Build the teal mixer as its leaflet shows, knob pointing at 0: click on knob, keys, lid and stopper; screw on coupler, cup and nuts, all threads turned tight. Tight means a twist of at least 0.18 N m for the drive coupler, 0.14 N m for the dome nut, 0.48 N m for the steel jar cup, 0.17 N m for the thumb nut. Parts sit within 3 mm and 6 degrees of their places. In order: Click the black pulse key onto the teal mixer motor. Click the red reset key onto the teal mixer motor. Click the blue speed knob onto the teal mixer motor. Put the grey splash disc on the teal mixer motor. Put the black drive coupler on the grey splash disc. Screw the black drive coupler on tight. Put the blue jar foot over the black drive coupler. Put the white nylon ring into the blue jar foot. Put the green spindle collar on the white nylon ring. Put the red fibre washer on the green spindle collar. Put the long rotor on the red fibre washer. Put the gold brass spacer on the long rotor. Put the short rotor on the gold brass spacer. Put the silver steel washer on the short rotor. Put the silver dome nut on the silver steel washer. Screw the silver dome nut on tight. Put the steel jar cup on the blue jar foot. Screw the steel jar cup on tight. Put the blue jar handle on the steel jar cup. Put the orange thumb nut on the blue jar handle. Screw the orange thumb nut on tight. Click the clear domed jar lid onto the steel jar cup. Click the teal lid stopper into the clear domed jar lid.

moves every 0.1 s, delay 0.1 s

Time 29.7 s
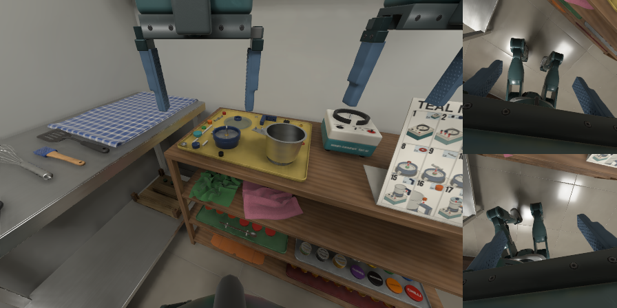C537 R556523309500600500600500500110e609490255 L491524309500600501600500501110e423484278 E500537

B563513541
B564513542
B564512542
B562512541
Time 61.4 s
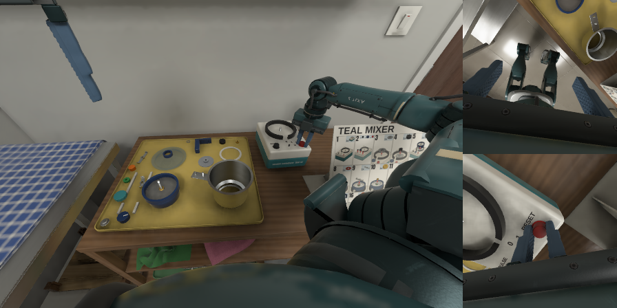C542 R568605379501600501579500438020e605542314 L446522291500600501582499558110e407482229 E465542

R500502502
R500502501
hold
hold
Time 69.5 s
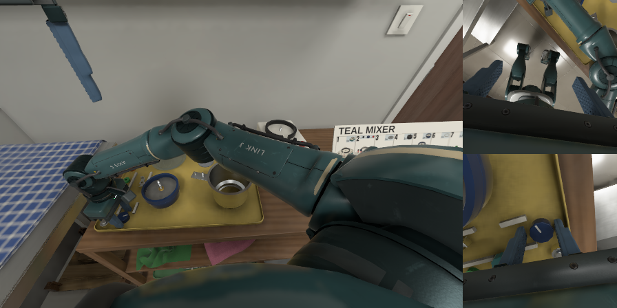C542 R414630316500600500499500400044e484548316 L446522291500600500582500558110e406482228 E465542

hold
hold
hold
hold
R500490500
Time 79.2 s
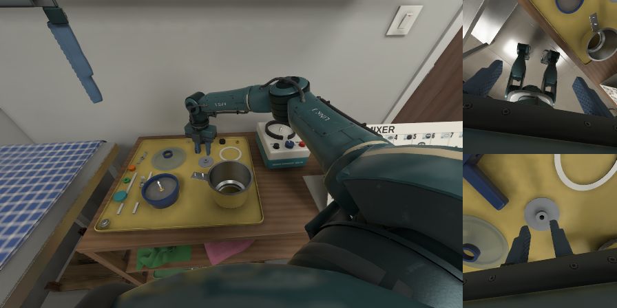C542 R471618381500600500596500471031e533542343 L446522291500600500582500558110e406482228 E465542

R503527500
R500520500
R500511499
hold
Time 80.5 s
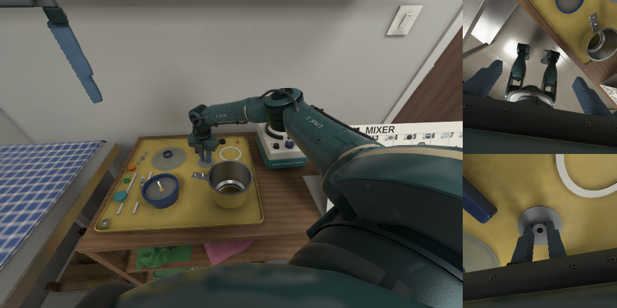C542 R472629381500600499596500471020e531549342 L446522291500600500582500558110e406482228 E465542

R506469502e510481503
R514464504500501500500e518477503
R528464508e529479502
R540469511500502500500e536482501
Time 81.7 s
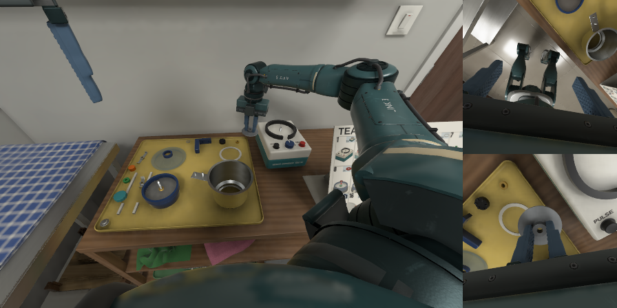C542 R521598395500600499594500465020e569534339 L446522291500600500582500558110e406482228 E465542

R553487515500502500500
R551490514500502499500e516496491
R544496512500502499500
R535503510
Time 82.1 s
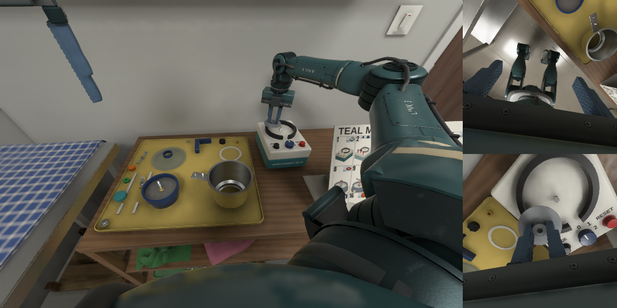C542 R546592402500600499593500462020e579533334 L446522291500600500582500558110e406482228 E465542

R522510507500501500500
R509512503
R502508501
hold
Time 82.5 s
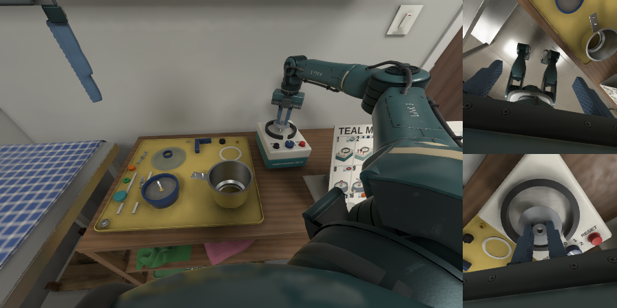C542 R552596403500600499592500461020e580535334 L446522291500600500582500558110e406482228 E465542

hold
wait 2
R500501500501500500500
R500502500
R500504500
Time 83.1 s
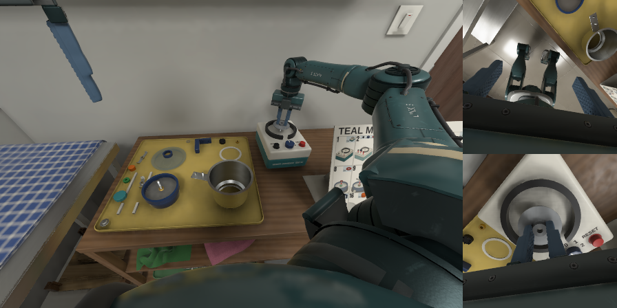C542 R552597404500600500592500461020e580535334 L446522291500600500582500558110e406482228 E465542

R500505500
R500506500
R500506500
R500505500
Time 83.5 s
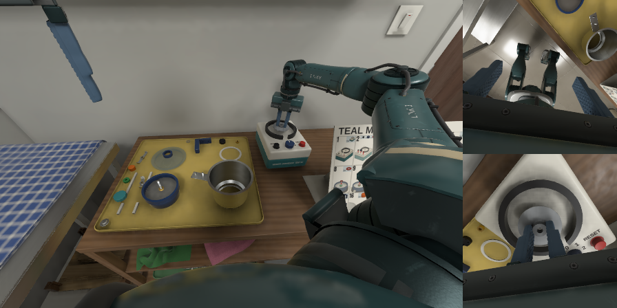C542 R552599403500600500592500461020e581536334 L446522291500600500582500558110e406482228 E465542

R500505500
R500506500
R500506500
R500505500
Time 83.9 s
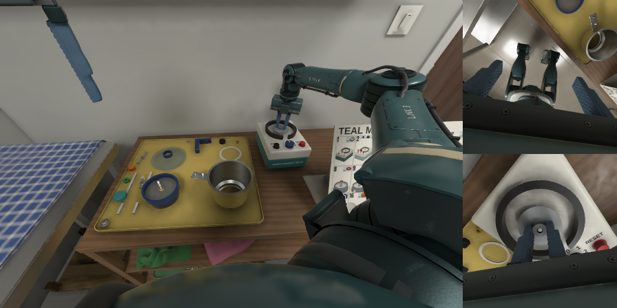C542 R552602403500600500592500461020e580536334 L446522291500600500582500558110e406482228 E465542

R500505500
R500505500
R500504500
hold
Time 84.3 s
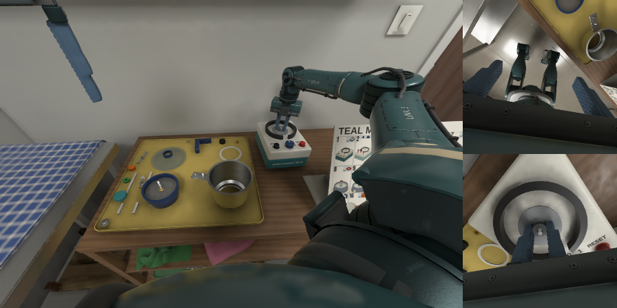C542 R552604404500600500592500461020e580537334 L446522291500600500582500558110e406482228 E465542

hold
R500501500500500500500
R499500500500500500510
R499500500500500500509
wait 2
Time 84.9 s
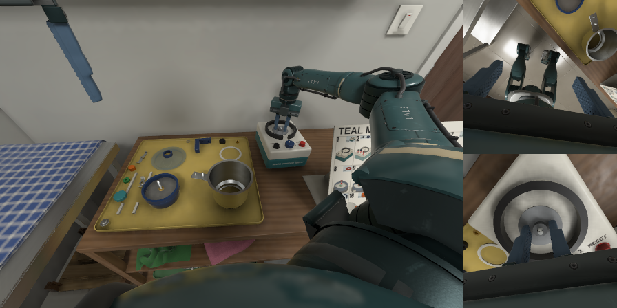C542 R552604403500600500592500461030e580537334 L446522291500600500582500558110e406482228 E465542

R500498500501500500512
R500488500
R501477500500500500500
R500472499
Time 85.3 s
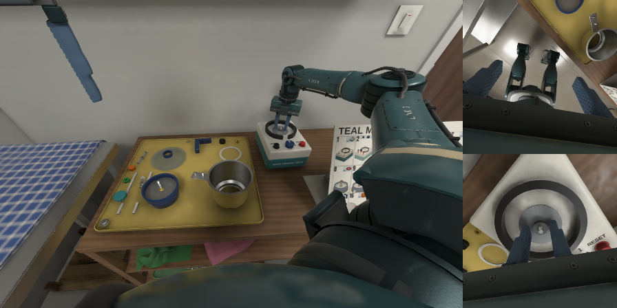C542 R552602403500600501592500461029e581536334 L446522291500600500582500558110e406482228 E465542

R500474499
R500484500
hold
hold
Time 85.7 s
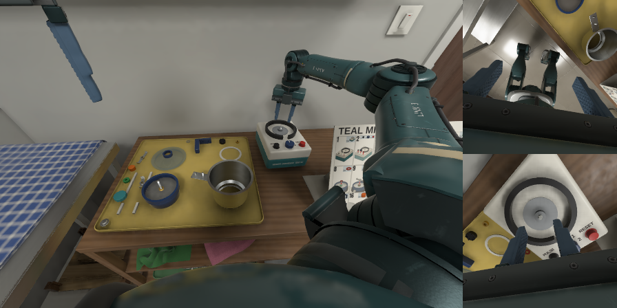C542 R552591403500600501592500461041e581533333 L446522291500600500582500558110e406482228 E465542

hold
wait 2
B500500504
B500501516
B500501533
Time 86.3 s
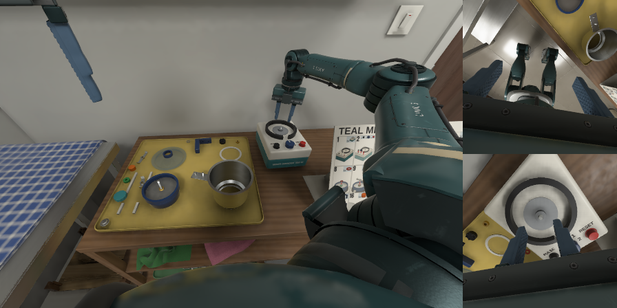C542 R552591403500600501592500461041e581533333 L446522291500600500582500558110e406482228 E465542

B500502548
B500502559
B499503564
B499503564
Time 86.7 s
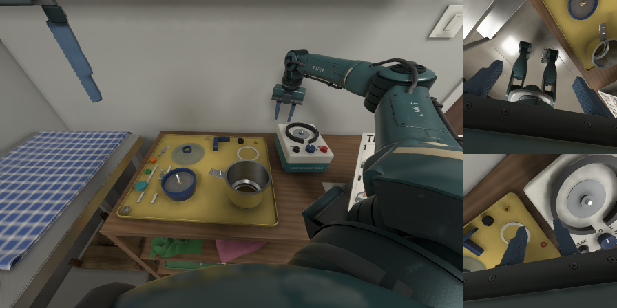C542 R552591403500600501592500461041e578533335 L446522291500600500582500558110e406482225 E465542

B500502559
B500502549
B500501535
B500501518
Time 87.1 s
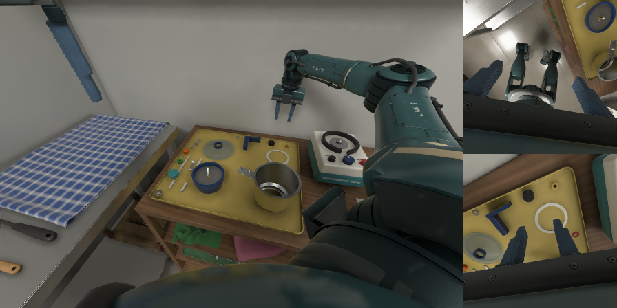C542 R552591403500600501592500461041e581533333 L446522291500600501582500558110e406482228 E465542

R501500500
hold
hold
hold
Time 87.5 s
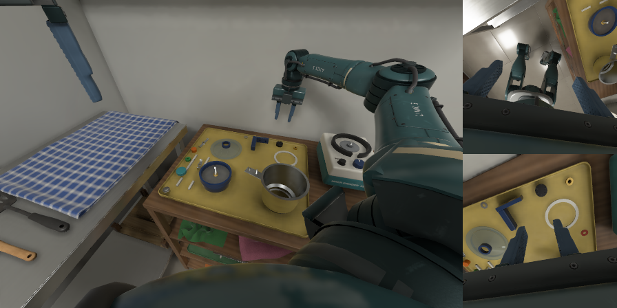C542 R552591403500600501592500461041e581533333 L446522291500600500582500558110e406482228 E465542

R500501500
R503509503500501500500
R506520507500502500500
R508531511500502500500
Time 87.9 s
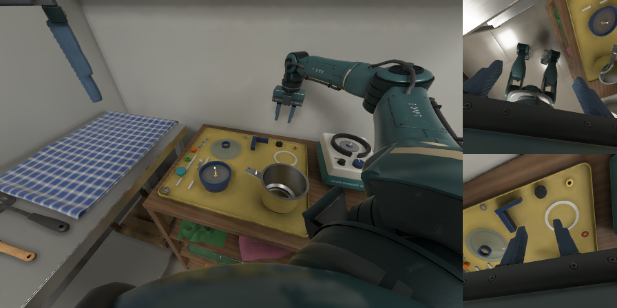C542 R553594404500600501592500460041e581534334 L446522291500600500582500558110e406482228 E465542

R510539513500503500500
R508542510500504500500
R505540506500503500500
R503531503500502500500
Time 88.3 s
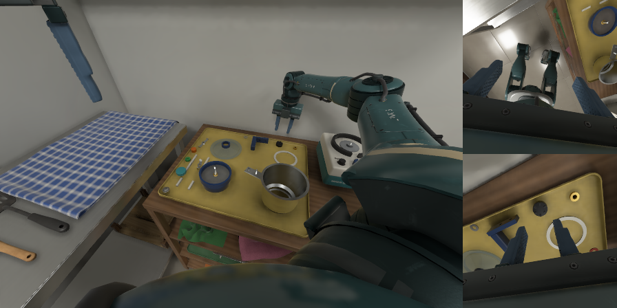C542 R556611409500600500590500456041e575540337 L446522291500600500582500558110e406482228 E465542

R501521501
R500510501
hold
R500500500
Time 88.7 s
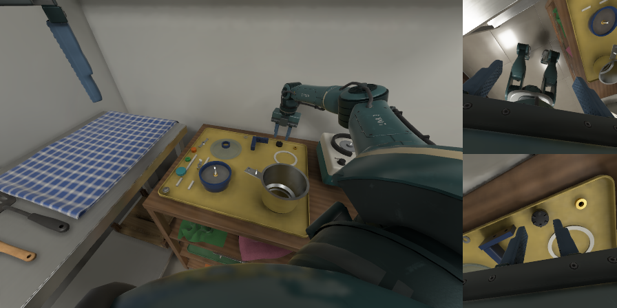C542 R557619409500600500589500455041e572545338 L446522291500600500582500558110e406482228 E465542

hold
R500502500
R501513500
R501524499
R500524499
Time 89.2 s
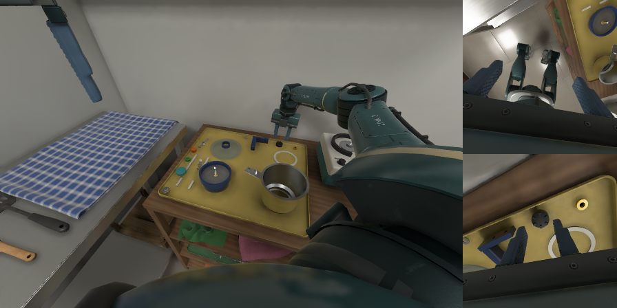C542 R557623409500600500589500455041e571547338 L446522291500600500582500558110e406482228 E465542

R499518500500500501500
R500510500
hold
hold
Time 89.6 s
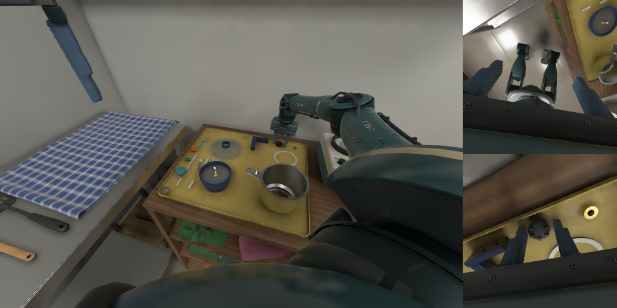C542 R557629409500600500589500455041e569550339 L446522291500600500582500558110e406482228 E465542

R500499500500500500482
hold
R500500500
hold
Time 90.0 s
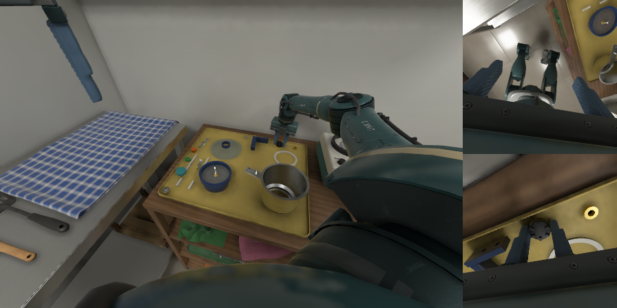C542 R557629409500600500589500455031e569550339 L446522291500600500582500558110e406482228 E465542

hold
hold
R500490500500500500490
R500479500
R504468498500499500500
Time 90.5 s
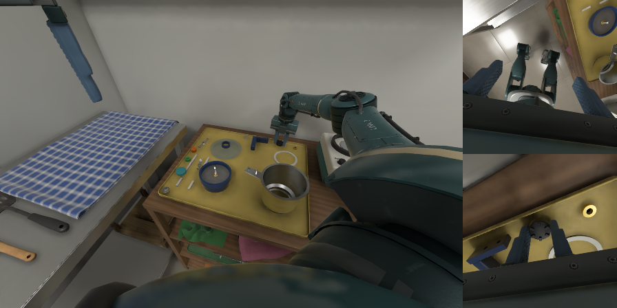C542 R557625409500600500589501455030e571548338 L446522291500600500582500558110e406482228 E465542

R510463495500497500500
R521462490500496500500
R531464485500495500500
R538468481500495500500
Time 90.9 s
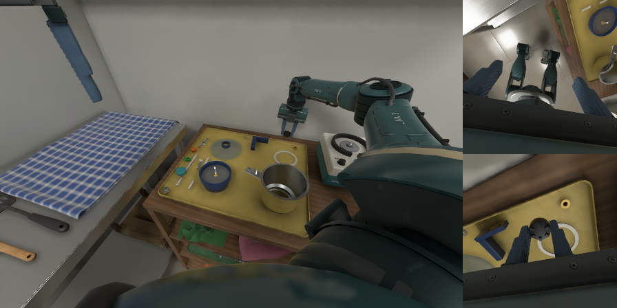C542 R566609405500600501592501460030e584540332 L446522291500600500582500558110e406482228 E465542

R542472479499495500500
R541476480499495500500
R537480482500496500500
R529485486500497499500
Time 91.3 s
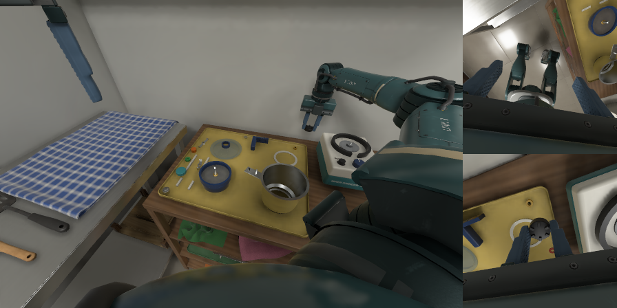C542 R581599397499600500594501466030e594539324 L446522291500600500582500558110e406482228 E465542

R521489490500498499500
R511494495
hold
R500500500
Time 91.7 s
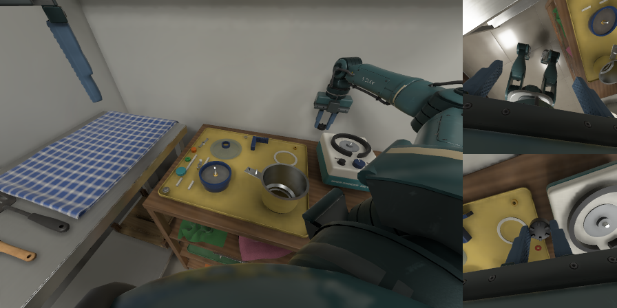C542 R589595394500600500595500469030e600539319 L446522291500600500582500558110e406482228 E465542

hold
B500500499
B501501489
B504504471
B507506456
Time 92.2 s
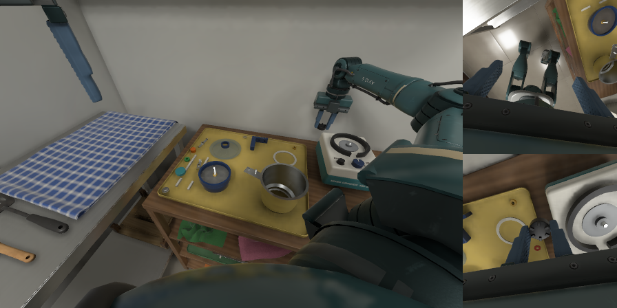C542 R589595394500600500595500469030e600539319 L446522291500600500582500558110e406482228 E465542

B508506449
B507505452
B504504465
B502502484
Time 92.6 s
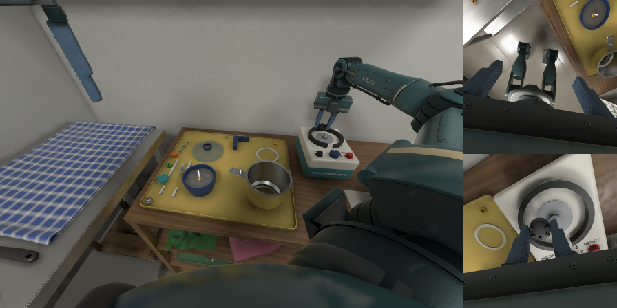C542 R589595393500600500595500468030e601539318 L446522291500600500582500558110e406482229 E465542

hold
hold
hold
hold
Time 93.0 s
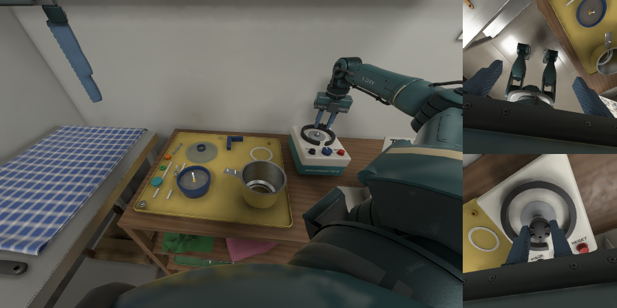C542 R589595394500600500595500469030e600539319 L446522291500600500582500558110e406482228 E465542

hold
hold
R499501500
R498502499
R497504499500500501500
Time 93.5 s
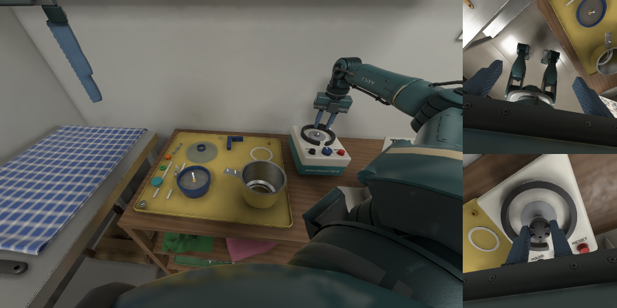C542 R589595394500600500595500468030e600539319 L446522291500600500582500558110e406482228 E465542

R499505499
R500506500
R500506500
R500506500
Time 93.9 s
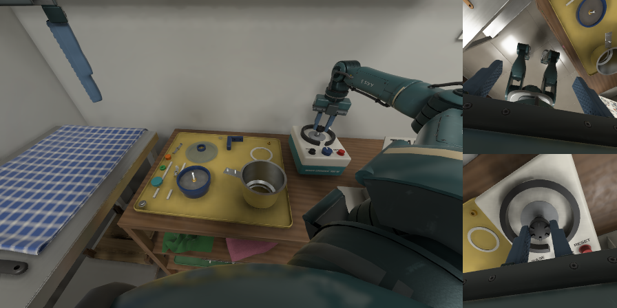C542 R588598393499600500595501468030e600540319 L446522291500600500582500558110e406482228 E465542

R500505500
R500505500
R500506500
R500506500
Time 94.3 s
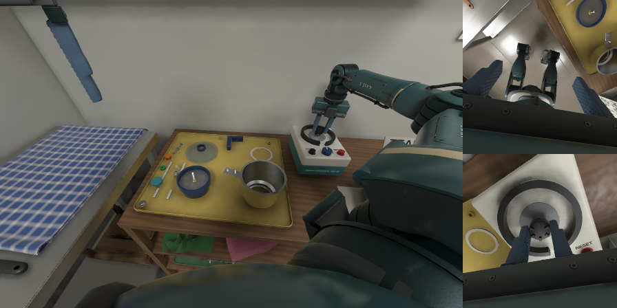C542 R588600393499600500595501468030e600540319 L446522291500600500582500558110e406482228 E465542

R500505500
hold
hold
R500502500500524500500
R500501500499548500500
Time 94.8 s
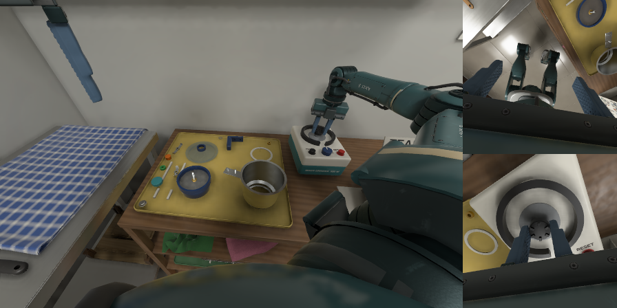C542 R588601393499600500595501469030e600540319 L446522291500600501582500558110e406482228 E465542

R500501500499557500500
R500501499499558500500
R500501499499558500500
R501501499499557500500
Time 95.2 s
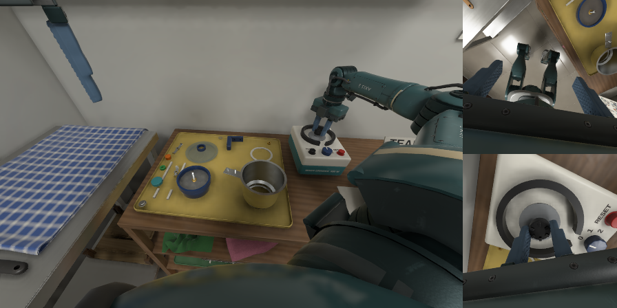C542 R588601393500600501544501410030e601540318 L446522291500600500582500558110e406482228 E465542

R500501499499557500500
R500501499498557501500
R500501499498557501500
R500501498499558501500
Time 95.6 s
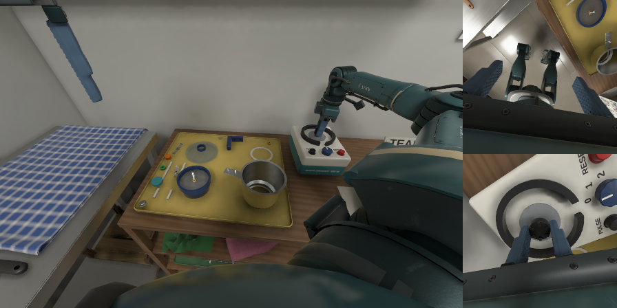C542 R588601393500600501450501413030e601541318 L446522291500600500582500558110e406482228 E465542

R500501498499558501500
R500501498498557501500
R500501498498557501500
R500501498499557502500
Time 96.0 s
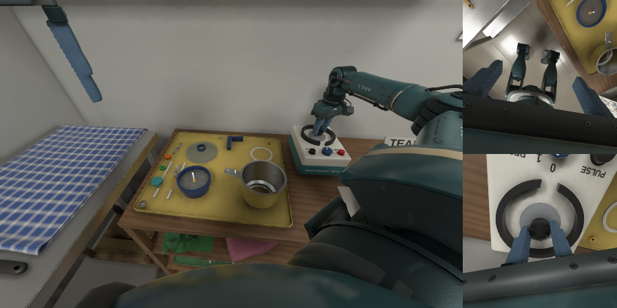C542 R588601393501600501402501483030e600541318 L446522291500600500582500558110e406482228 E465542

R499501498499557502500
R499501498499557502500
R499501498499557502500
R499501498499558501500e500497500
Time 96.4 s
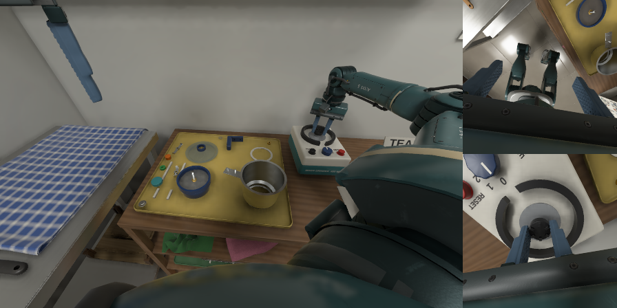C542 R588601393501600501417500555030e600541318 L446522291500600500582500558110e406482228 E465542

R499501499499558501500
R499501499499557501500
R499501499500557501500
R499501499500557501500
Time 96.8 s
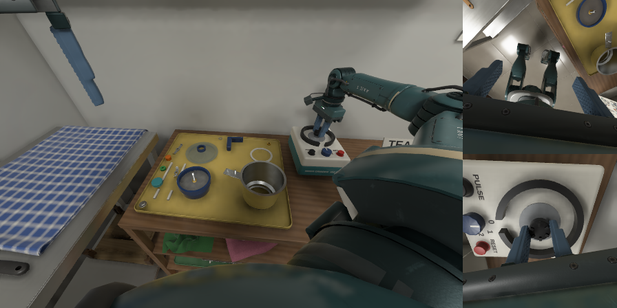C542 R588602393501600500489500599030e600541319 L446523291500600500582500558110e406482228 E465542

R499501499499557501500
R499501499499549501510
R499501499500509501508
R500500500500465501500
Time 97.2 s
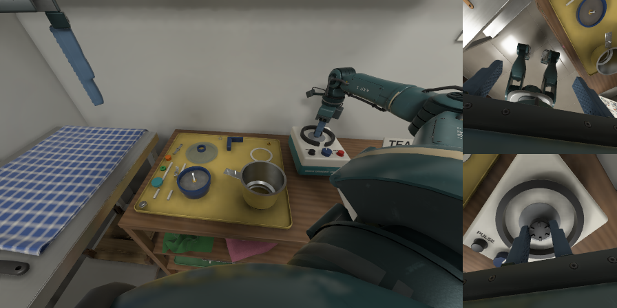C542 R588602393501600500566500575038e600541319 L446523291500600500582500558110e406482228 E465542

R500500500500445500500
R499500500500442500500
R500500500500442500500
R500500500501442500500
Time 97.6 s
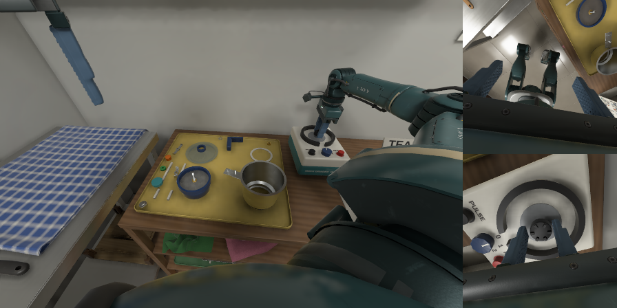C542 R588602393500600500492500600038e600542319 L446523291500600500582500558110e406482228 E465542

R500500500501441500500
R500500500500441500500
R500500500500442500500
R500500501501442500500
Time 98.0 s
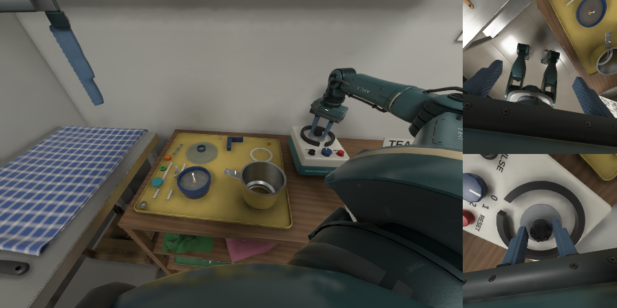C542 R588602393500600500417500556038e600542319 L446523291500600500582500558110e406482228 E465542

R500500500501442500500
R500500500500442500500
R500499500500442500500
R500500500501441500500
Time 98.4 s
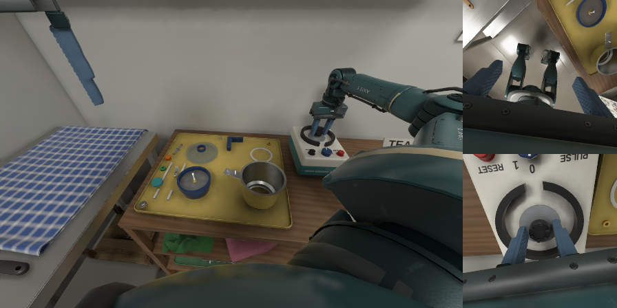C542 R588602393500600500402500483038e600542319 L446523291500600500582500558110e406482228 E465542

R500500500501441500500e501496499 Le500501500
R500500500501442500500
R500499500501438500500
R501500500500448499484
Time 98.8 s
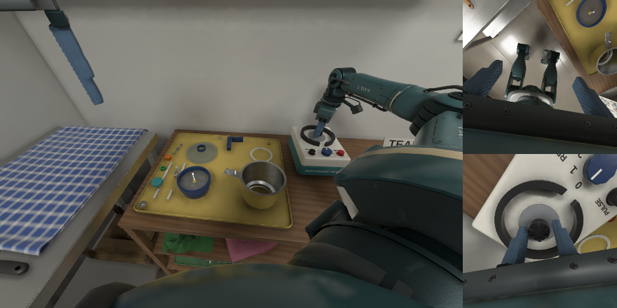C542 R588602393500600500450500413038e600541318 L446523291500600500582500558110e406482228 E465542

R500500500500491500500
R499500500499535501500
R499500499499555500500
R499500499499559500500
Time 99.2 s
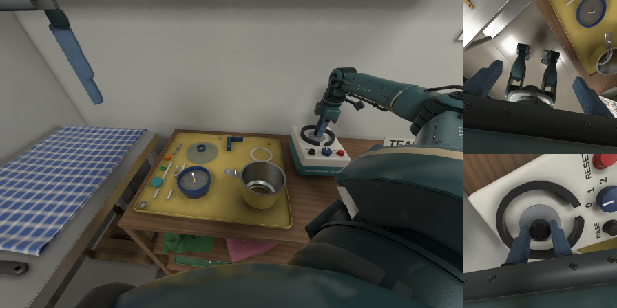C542 R588602393500600500466500406030e600541319 L446523291500600500582500558110e406482228 E465542

R499500499499559501500
R499500500499559501500
R499500500499558501500
R499500500500558501500
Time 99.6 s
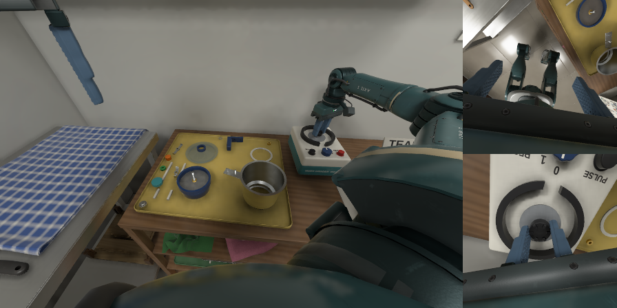C542 R588602393500600500405500467030e600541319 L446523291500600500582500558110e406482228 E465542

R500500500500558501500
R500500500500559501500
R500500500500559501500
R500500500500558501500
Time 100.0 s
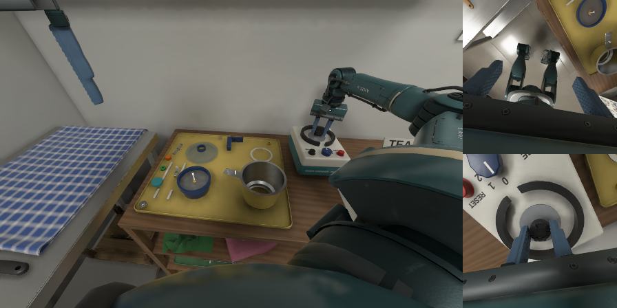C542 R588602393500600500415500553030e600541319 L446523291500600500582500558110e406482228 E465542

R500500500500558501500
R500500500500559501500
R501500499500559500500
R501500499499558500500
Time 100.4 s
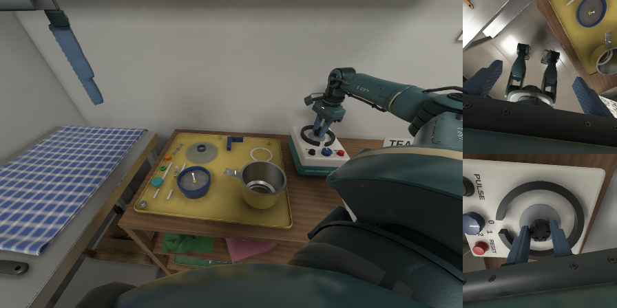C542 R588602393500600500499500600030e600542319 L446523291500600500582500558110e406482228 E465542

R501500499499558500500
R501500499499555500500e501500500
R500500498499534501500
R500500498499512501500
